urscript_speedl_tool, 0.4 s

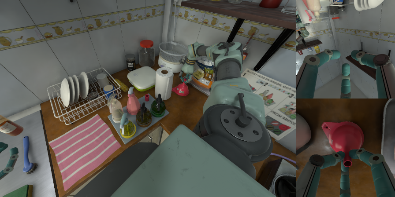R 280 557 669, -1 100 -1, 100 1 -6, 9, tips 0 -10 145, 14 8 146, -11 5 146. L -453 372 112, 28 0 96, -89 38 26, 26, tips 0 21 146, 18 -11 147, -18 -10 146. Base. Head -44 49. Camera 671, 0 75 66, 100 0 0

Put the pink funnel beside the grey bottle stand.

speedl(in_tool([-0.001, 0.000, -0.035, 0.00, 0.00, 0.00]), a=5) # right
rq_move(238) # right
set_thumb([0.000, 0.000, 0.000]) # right
set_index([0.000, 0.000, 0.000]) # right
set_middle([0.000, 0.000, 0.000]) # right
speedl(in_tool([-0.008, 0.006, -0.016, 0.00, 0.00, 0.00]), a=5) # left
rq_move(208) # left
set_thumb([0.000, 0.000, 0.000]) # left
set_index([0.000, 0.000, 0.000]) # left
set_middle([0.000, 0.000, 0.000]) # left
set_base([0.000, 0.000, 0.000])
set_head([0.00, 0.00])
